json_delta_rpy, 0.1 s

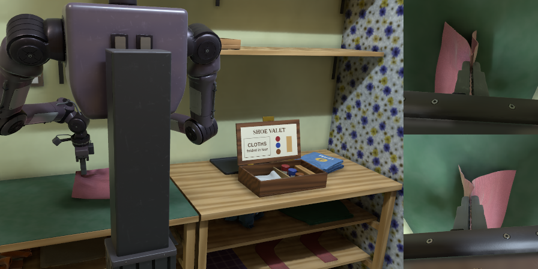R 491 -99 101, 17 5 -98, -98 9 -17, 2. L 507 76 100, 16 -5 -98, 98 -8 17, 3. Base. Camera -972 206 662, 89 -38 -27, -38 -92 4

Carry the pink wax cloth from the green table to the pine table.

{"right": {"position": {"x": 11.0, "y": -12.0, "z": 6.7}, "rotation": {"roll": 0.7, "pitch": -1.1, "yaw": -1.5}, "grip": 0.00}, "left": {"position": {"x": 15.9, "y": -12.8, "z": 6.2}, "rotation": {"roll": -0.2, "pitch": -1.1, "yaw": -1.6}, "grip": 0.00}}
